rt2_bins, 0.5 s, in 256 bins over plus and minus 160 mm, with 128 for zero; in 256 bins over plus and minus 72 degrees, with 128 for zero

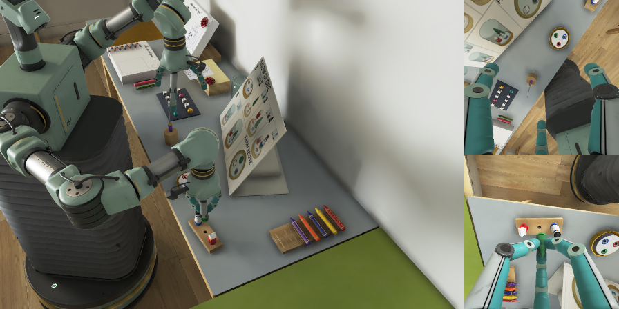R 553 -277 105, 0 0 -100, -13 99 0, 9, tips 0 -12 146, 11 6 146, -11 6 146. L 439 21 285, 0 0 -100, 0 -100 0, 142, tips 0 82 147, 71 -41 147, -71 -41 147. Base. Camera 661 -970 959, -4 73 -68, 100 8 3

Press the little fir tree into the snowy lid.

0 102 219 143 128 128 114 255 128 128 128 128 128 128 128 128 128 115 240 126 128 128 128 0 128 128 128 128 128 128 128 128 128 128 128 128
